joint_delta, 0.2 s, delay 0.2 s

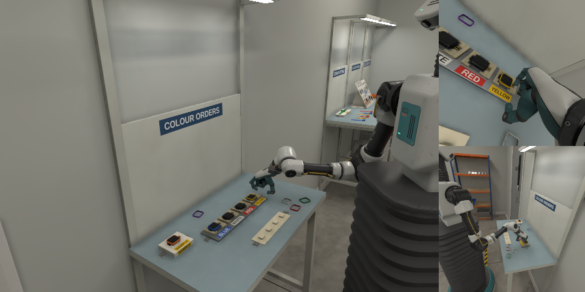R joints -3 21 101 -3 -69 42, 426 -398 51, 0 0 -100, 82 -57 0, 30, tips 16 16 107, 16 78 108, 6 43 74, -10 40 66, -21 39 59. Torso joints 447. Base. Camera 560 794 694, 4 -94 -33, -100 -3 -4

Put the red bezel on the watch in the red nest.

R297494680449508558500t500500500i500500500m500500500r500500500l500500500 B500500500
